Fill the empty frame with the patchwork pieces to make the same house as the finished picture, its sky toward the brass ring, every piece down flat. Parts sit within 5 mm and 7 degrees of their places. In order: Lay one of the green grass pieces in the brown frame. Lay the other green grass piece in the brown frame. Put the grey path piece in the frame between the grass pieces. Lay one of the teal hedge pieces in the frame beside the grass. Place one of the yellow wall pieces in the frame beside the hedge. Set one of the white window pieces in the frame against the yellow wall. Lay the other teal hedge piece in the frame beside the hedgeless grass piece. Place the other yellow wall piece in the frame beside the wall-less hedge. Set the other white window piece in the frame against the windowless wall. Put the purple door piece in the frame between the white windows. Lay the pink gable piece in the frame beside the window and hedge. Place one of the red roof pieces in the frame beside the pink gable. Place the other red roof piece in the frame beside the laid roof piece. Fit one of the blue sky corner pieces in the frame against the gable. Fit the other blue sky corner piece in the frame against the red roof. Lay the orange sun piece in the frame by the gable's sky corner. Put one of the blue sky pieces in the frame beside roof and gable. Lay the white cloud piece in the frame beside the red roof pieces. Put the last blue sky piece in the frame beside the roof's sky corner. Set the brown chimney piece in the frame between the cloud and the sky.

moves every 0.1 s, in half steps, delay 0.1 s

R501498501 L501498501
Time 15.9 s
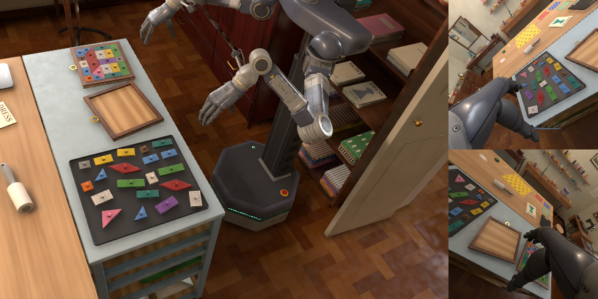C549 R465745597500600500411500455096t515488623i521606624m504606625r487607622l472604602e498736675 L523745499500600500589500545096t515512623i521394624m504394625r487393622l472396602e606739488

Rm500498500
Ri498500500m500481499r500489501l500498501
Ri496500500m500456485r500458494l502476507
Ri495500500m502446462r502437467l506446496
Rm502460457r503451448l507440468
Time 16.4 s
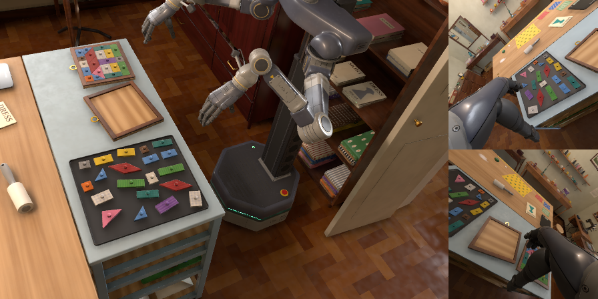C549 R465745597500600500411500455085t515488623i518605624m504571617r487575620l473588608e498736675 L523744499500600500589500545096t515512623i521394624m504394625r487393622l472396602e606739488

Ri498500500m502484470l505463455
Rl501490466
Rm500499494l500500486
Rm500500496r500500495l500501494
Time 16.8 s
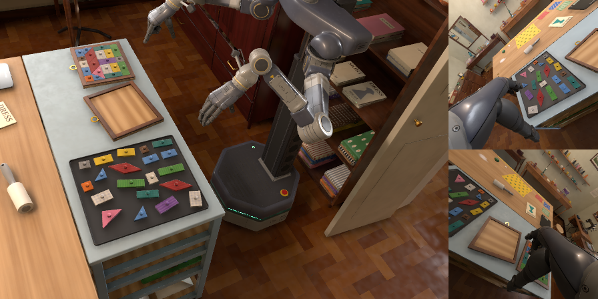C549 R465745597500600500411500455072t515488623i515605624m506544578r490540571l478538564e498736675 L523744499500600500589500545096t515512623i521394624m504394625r487393622l472396602e606739488

Rm500500497 B502502500
Rr500500498 B506508500
Rr500500499 B513516500
B519524500
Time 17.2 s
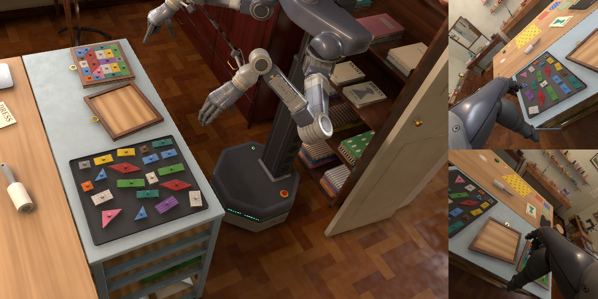C549 R465745596500600500411500455072t515488623i515606624m506544575r490540567l479539560e498736673 L522744497500600500589500545096t515512623i521394624m504394625r487393622l472396602e605739486

B525531501
L503504492 B530537501
B535542501
R504498501 B538547501
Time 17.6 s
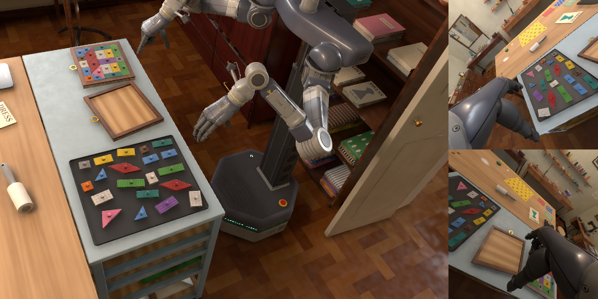C549 R460745576500600500411500455072t515488623i515606624m506544575r490540566l479539560e494736657 L518745478500600500589500545096t515512623i521394624m504394625r487393622l472396602e602739470

B540550501
B541552500
B542552501
B542552501
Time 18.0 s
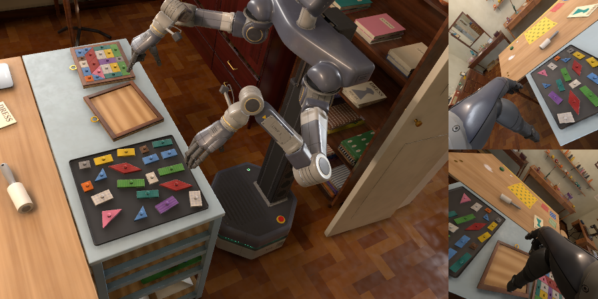C549 R455745548500600500411500455072t515488623i515606624m506544575r490540566l479539560e488736630 L513745450500600500589500545096t515512623i521394624m504394625r487393622l472396602e597739443

B541550501
B538547500
B535543501
B531538501
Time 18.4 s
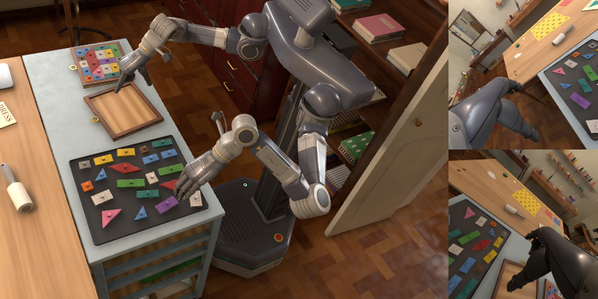C549 R449745520500600500411500454072t515488623i515606624m506544575r490540566l479539560e482736602 L507745422500600500589500545096t515512623i521394624m504394625r487393622l472396602e591739415

B526532501
B520526500
B514518500
B508510500
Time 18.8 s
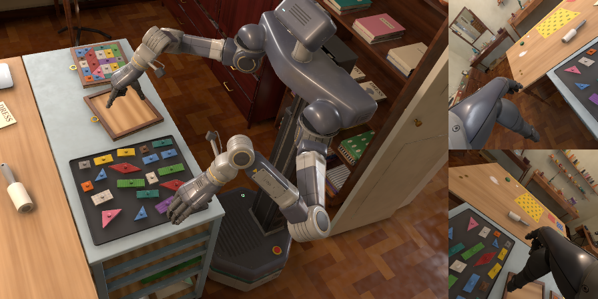C549 R446745503500600500411500454072t515488623i515606624m506544575r490540566l479539560e478736583 L504745405500600501589500546096t515512623i521394624m504394625r487393622l472396602e588739397

hold
hold
hold
hold
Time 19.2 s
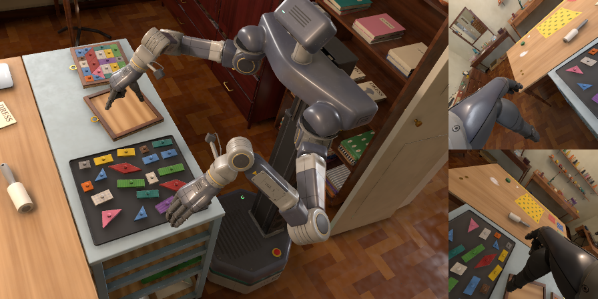C549 R445745502500600500411500454072t515488623i515606624m506544575r490540566l479539560e478736580 L504744404500600500589500546096t515512623i521394624m504394625r487393622l472396602e587739394

hold
hold
hold
hold
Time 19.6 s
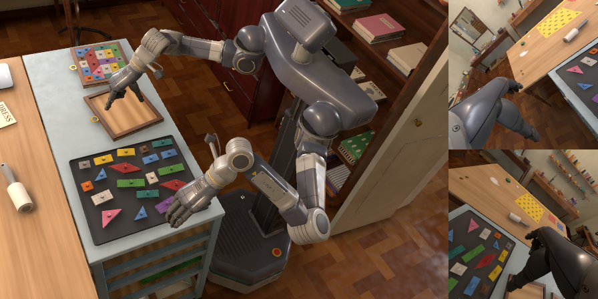C549 R445745501500600500411500454072t515488623i515606624m506544575r490540566l479539560e478736580 L504745403500600500589500546096t515512623i521394624m504394625r487393622l472396602e587739394

hold
hold
R508504500500498500500t500506502i500494502 L507502501
R518508499500494500500t500512501i500489501 L513506499500498500500
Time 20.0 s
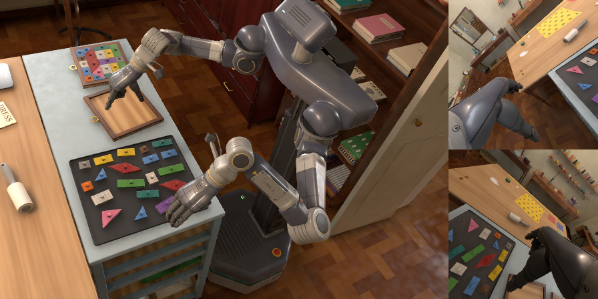C549 R445745502500600500411500454071t515488623i515605624m506544575r490540566l479539560e478736580 L504745404500600500589500546096t515512623i521394624m504394625r487393622l472396602e587739394

R533516496500490500500t500511501i500488501 L525512497500494500500
R545524495499486501500t500511500i500489500 L537518498500492500500
R559538492500480500500t500510500i500488500 L547524496500490500500
R572550491500474500500t500511500i500488500 L555528493500488500500
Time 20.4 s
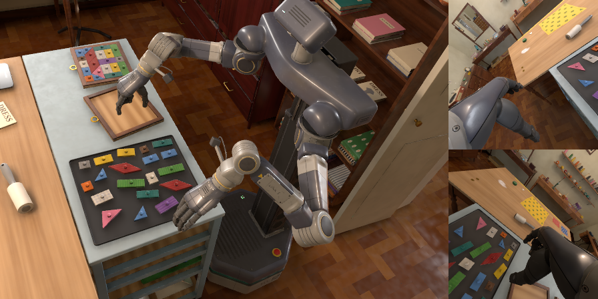C549 R453750501500600500416500446049t515502625i515590626m506544575r490540566l479539560e479740581 L510748403500600500587500550096t515512623i521394624m504394625r487393622l472396602e591742394

R579562489500472500500t500511500i500489500e517548514 L565534492500486500500
R579572489500474500500t500510500i500488500e521554516 L572540491500484500500
R576578489500474500500t500510500i500488500e525558514 L579542489500482500500e583528516
R569584491500476500500t500509500i500489500e530562516 L584544491500482500500e596518521
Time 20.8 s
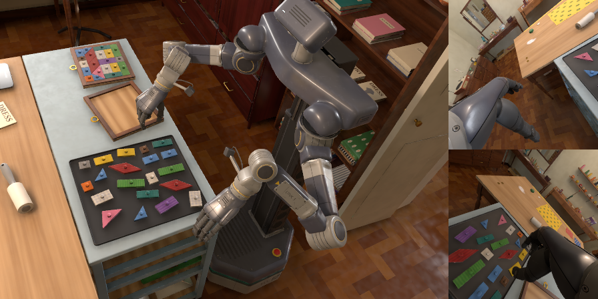C549 R470765498499600500428500431028t515516625i515574626m506544575r490540566l479539560e482750584 L524756401500600500581500559096t515512623i521394624m504394625r487393622l472396602e603751396

R562590492500478500500t500509500i500494500e535562516 L586546491500482500500e592530533
R552596493499482499500t500502499i500496499e541564519 L586548491501480499500e582544546
R542600495499486499500t501514496i502484495m500500498r500501498l500500498e548562520 L585546489500480497500
R534602497500488500500t500503500i500499500m500500499r500501500l501500500e551558520 L582546489499482499500
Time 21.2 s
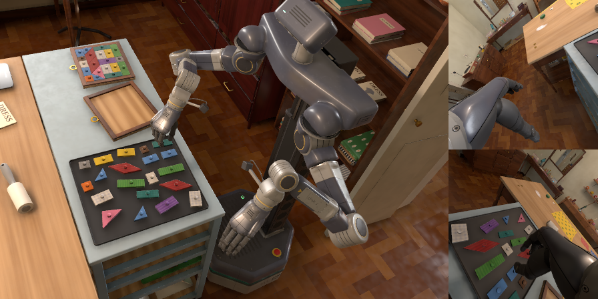C549 R482785496500600500440500420015t515524624i516565625m506544574r490540566l479539560e490764588 L543767398500600501571500570096t515512623i521394624m504394625r487393622l472396602e624758403

R524596499500492500500t501510498i501492498m500500499r500500499l500500499e549548519 L579544489500484500500e560558576
R517584500500494500500t499497502i498507502m500500501r500500501l500500501e545538517 L576540492500484500500e547560580
R510568502t500503500i500498500l500501500e535528513 L568536492499484499500
R504550501t499496501i499507501l500500501e525518509 L558532493499486499500e522546571
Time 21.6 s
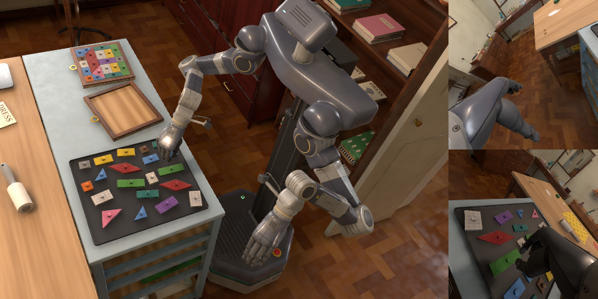C549 R487805495500600500445500417006t516531624i516560624m506544574r490540566l479539559e500775592 L560776396499600500561500579096t515512623i521394624m504394625r487393622l472396602e638770420

R501532501i499504501 L548524495500490500500e482570568
R501518501 L538520496500492500500e449578562
R499508501 L527516499500494497500e453558543
L517508500500496497500e470530524
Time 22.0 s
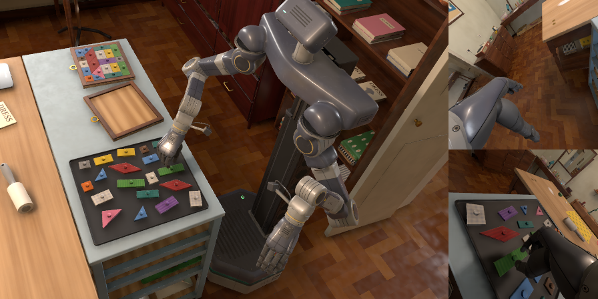C549 R487812495500600500444500417010t515529624i515564625m506544574r490540566l478539560e504778594 L569782394499600500555501583096t515512623i521394624m504394625r487393622l472396602e636785435

L508502500e486512508
L504500501e496504501
hold
hold
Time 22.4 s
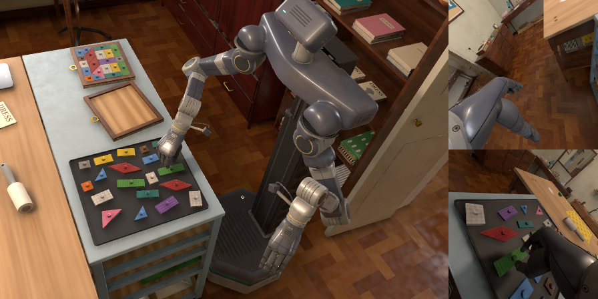C549 R487812495500600500444500417010t515528624i515564626m506544574r490540566l478539560e505778594 L571782394500600500554500584096t515512623i521394624m504394625r487393622l472396602e631789439

R501500501
hold
hold
L503498503
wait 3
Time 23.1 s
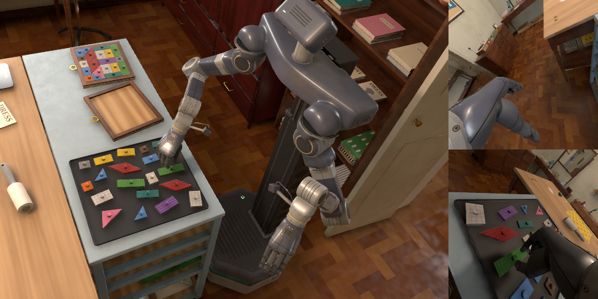C549 R487812495500600500444500417010t515528624i515564626m506544574r490540566l478539560e505778594 L571782394500600500554500584096t515512623i521394624m504394625r487393622l472396602e632789438

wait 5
R503498503
hold
hold
hold
R503512500
R503524500
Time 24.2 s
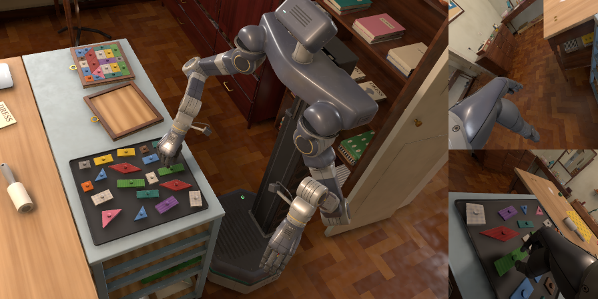C549 R487812495500600500444500417010t515528624i515564626m506544574r490540566l478539560e505778594 L571782394500600500554500584096t515512623i521394624m504394625r487393622l472396602e632789438

R503524500
R503518500
R503514503
R500510503
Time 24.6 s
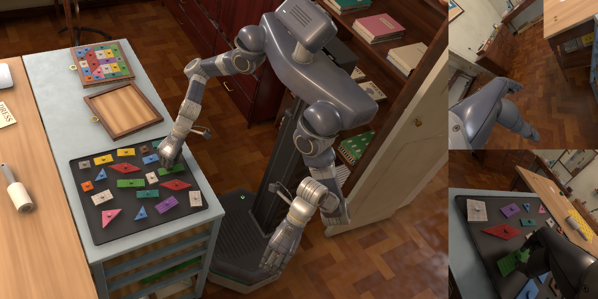C549 R488816495500600500444500417010t515528624i515564626m506544574r490540566l478539560e507780594 L571782394500600500554500584096t515512623i521394624m504394625r487393622l472396602e632789438

hold
R501502501i500501500
hold
Ri500502500
Rt500504500i500497500
hold
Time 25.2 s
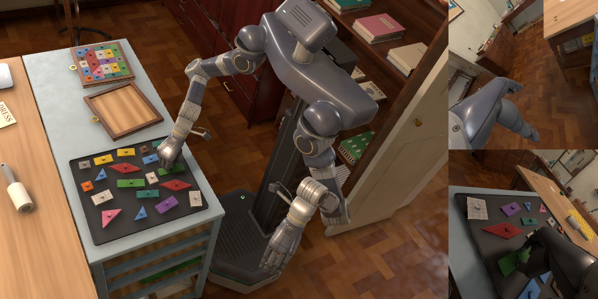C549 R488818495500600500444500417010t515528624i515564625m506544574r490540566l478539560e507780594 L571782394500600500554500584096t515512623i521394624m504394625r487393622l472396602e632789438

R501500501t500504500i500496500
Rt500504500i501495500
Ri501495500
Rt500499500i501494500
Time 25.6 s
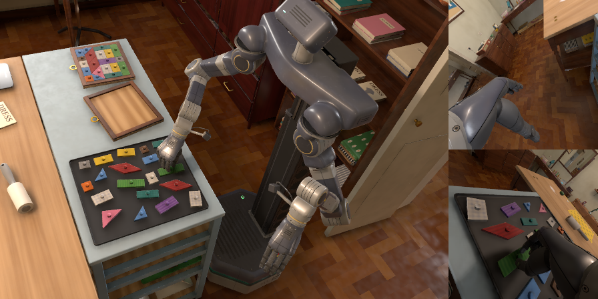C549 R487817495500600500444500417004t515533624i516561626m506544574r490540566l478539560e507780594 L571782394500600500554500584096t515512623i521394624m504394625r487393622l472396602e632789438

Ri501494500
Rt500504499i500496498l501500499
Rt500509498i501493497m500500497r500500497l501500497
hold
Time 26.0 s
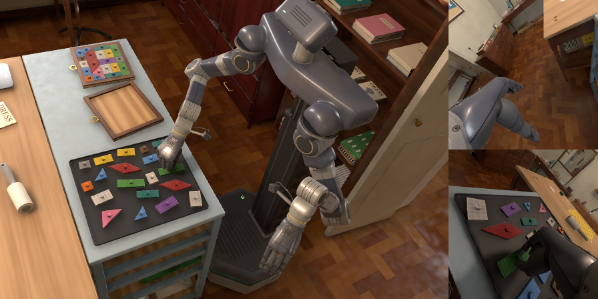C549 R487817495500600500444500417004t515532624i516557626m506544574r490540566l479539559e507780594 L571782394500600500554500584096t515512623i521394624m504394625r487393622l472396602e632789438

Ri501493498m500500497r500500497l501500497
Rm500500497r500500497l500500497
Rm500500497
Rm500500497r500500497l500500498
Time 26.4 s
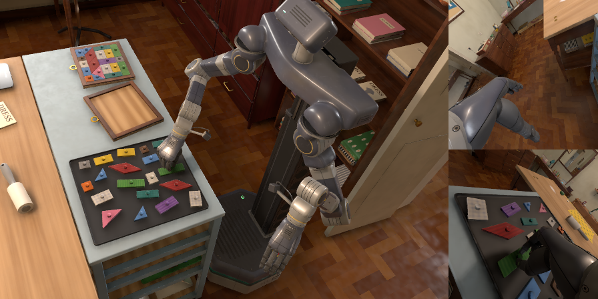C549 R488817495500600500444500417003t515533624i516557626m506544570r490540562l479539555e507780594 L571782394500600500554500584096t515512623i521394624m504394625r487393622l472396602e632789438

R501500501
R501492501t501508498m500500497r500501498l500501498
R500482503
R494468508500504500500
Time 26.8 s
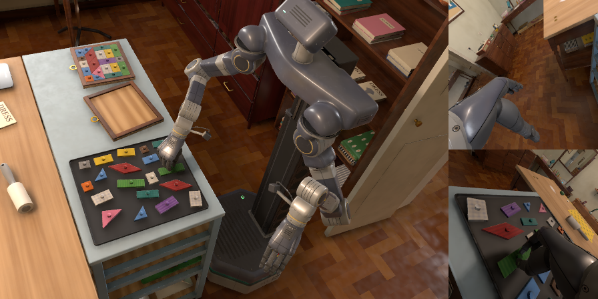C549 R488816495500600500444500417003t515533624i516558626m506544567r491541559l479540553e507780594 L571782394500600500554500584096t515512623i521394624m504394625r487393622l472396602e632789438

R489458517500508500500m500500498r499501499l500501499
R473454532500518500500
R459460546500528500500e501486521
R451474556500534500500
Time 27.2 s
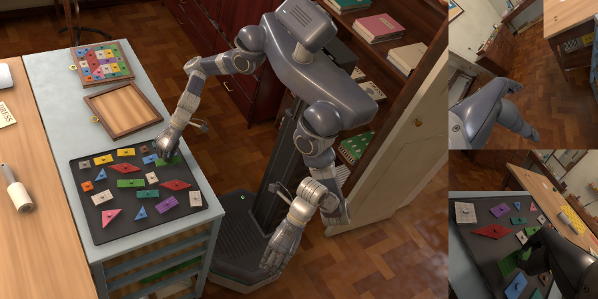C549 R483808500500600500436500423003t515533624i516558626m506544565r490542558l478541552e506778595 L571782394500600500554500584096t515512623i521394624m504394625r487393622l472396602e632789438

R450486563500536500500
R451494567500536500500
R456498569500536500500
R460500570500538500500e529504524
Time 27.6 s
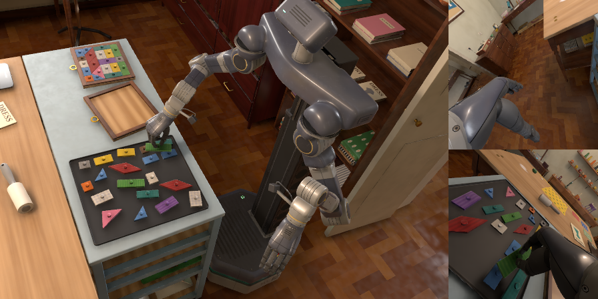C549 R472805514500600500418500443003t515533624i516558626m506544564r490542558l478541552e511777601 L571782394500600500554500584096t515512623i521394624m504394625r487393622l472396602e632789439

R463500570500538500500e527502521
R467498572501538501500e530502519
R471498573501538501500e531504514
R474500573500536500500e531506514
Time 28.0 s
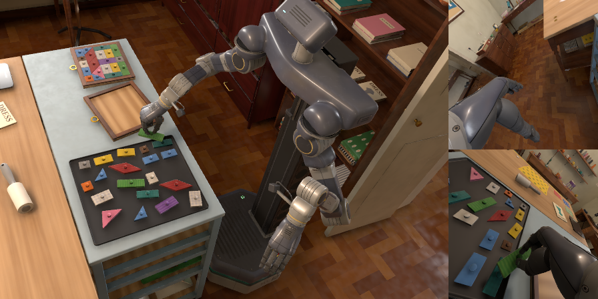C549 R464805529500600500405500469003t515533624i516558626m506544564r490542558l478541552e518778606 L571782394500600500554500584096t515512623i521394624m504394625r487393622l472396602e632789438

R478500575500536500500e530506513
R482500576500538500500e531504512
R484500578500538500500
R488500579503536500500
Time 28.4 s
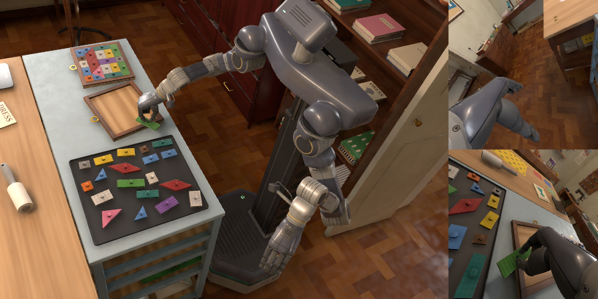C549 R459805546500600499400500497003t515533624i516558626m506544564r490542558l478541552e525780609 L571782394500600500554500584096t515512623i521394624m504394625r487393622l472396602e632789438

R494500579503536500500
R496502574500534500500
R498504566500530500500e528502509
R501508552500524500500e524500507
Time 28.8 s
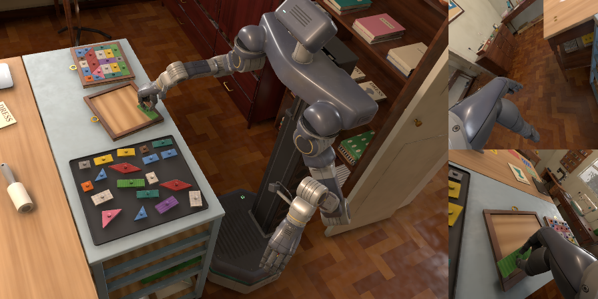C549 R457806562500600499403500523003t515533624i516558626m506544564r490542558l478541552e533781611 L571782394500600500554500584096t515512623i521394624m504394625r487393622l472396602e632789438

R502512540500518500500
R501512524500510500500
R503510511
R501506504503502500500
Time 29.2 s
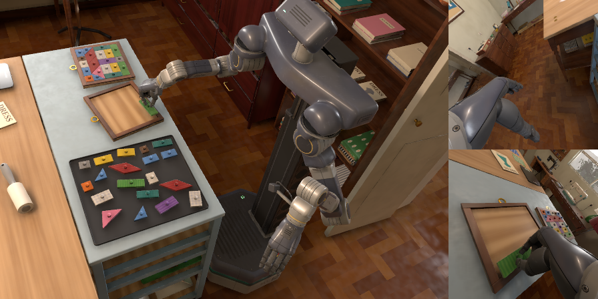C549 R457808569500600499406500534003t515533624i516558626m506544564r490542558l478541552e537782612 L571782394500600500554500584096t515512623i521394624m504394625r487393622l472396602e632789438

hold
R503498500500500500500
R503498500
hold
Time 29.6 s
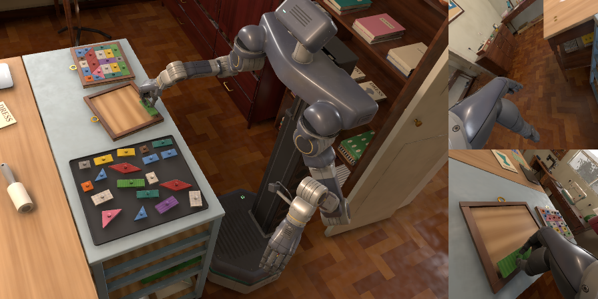C549 R457809570500600500406500534003t515533624i516558626m506544564r490542558l478541552e538782611 L571782394500600500554500584096t515512623i521394624m504394625r487393622l472396602e632789438

hold
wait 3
R499510501500502500500
R497520503500506500500
R499522501
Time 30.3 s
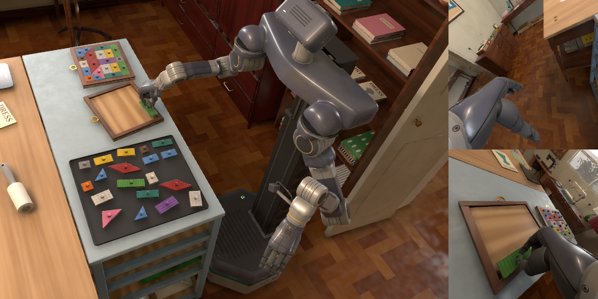C549 R457811570500600500406500535003t515533624i516558626m506544564r490542558l478541552e538782611 L571782394500600500554500584096t515512623i521394624m504394625r487393622l472396602e632789438

R501518501
R503514500
R503510500
R506506500
